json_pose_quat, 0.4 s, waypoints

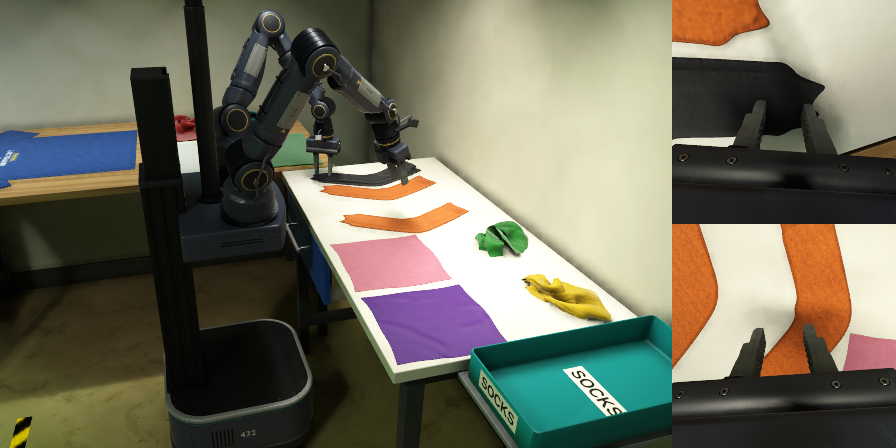R 505 -140 932, 33 9 -94, 25 -97 0, 39. L 376 237 825, 0 0 -100, -86 51 0, 36. Base. Camera -124 -1621 1568, 25 86 -44, 96 -28 1
{"right": {"position": [0.505, -0.140, 0.932], "rotation": [0.024, -0.977, -0.125, -0.173], "gripper": 0.039}, "left": {"position": [0.376, 0.237, 0.825], "rotation": [0.002, 0.493, -0.870, -0.001], "gripper": 0.036}, "base": [0.000, 0.000, 0.000]}

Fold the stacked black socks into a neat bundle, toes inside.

{"left": {"position": [0.375, 0.236, 0.815]}}
